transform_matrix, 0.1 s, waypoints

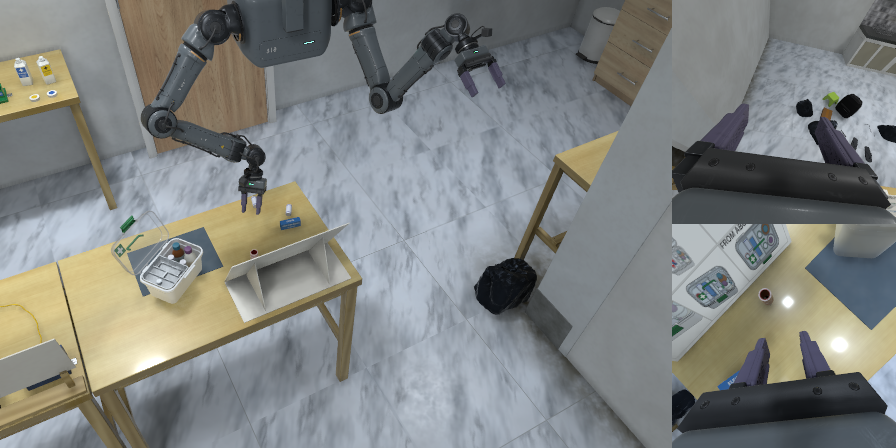R 263 -243 937, 38 -26 -89, -53 -85 2, 44. L 573 443 1502, 86 8 -50, 9 -100 0, 94. Base. Camera 1688 -587 2465, -60 30 -74, 41 91 3
right matrix: 0.760 -0.526 0.380 0.263 -0.458 -0.850 -0.260 -0.243 0.460 0.023 -0.888 0.937; gripper: 0.044
left matrix: 0.495 0.088 0.864 0.573 0.044 -0.996 0.077 0.443 0.868 0.000 -0.497 1.502; gripper: 0.094
base: 0.000 0.000 0.000

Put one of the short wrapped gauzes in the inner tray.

right matrix: 0.795 -0.488 0.360 0.243 -0.438 -0.873 -0.215 -0.191 0.419 0.013 -0.908 0.926
left matrix: 0.495 0.088 0.864 0.572 0.044 -0.996 0.076 0.443 0.868 0.001 -0.497 1.502
